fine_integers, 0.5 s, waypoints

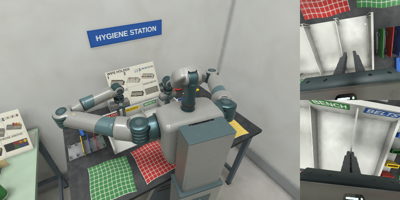R 491 -66 78, 0 0 -100, 18 -98 0, 3. L 424 301 133, 0 0 -100, -18 98 0, 24. Base. Camera -514 333 982, 78 -20 -60, -28 -96 -4
49067,-6617,7845,-31277,-2785,-39,281,42445,30141,13253,2868,-31257,-14,2381,0,0,0

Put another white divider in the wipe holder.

49512,-6587,7495,-31263,-2781,-42,19,42446,30131,13256,2866,-31257,-17,2381,15,-1,-1
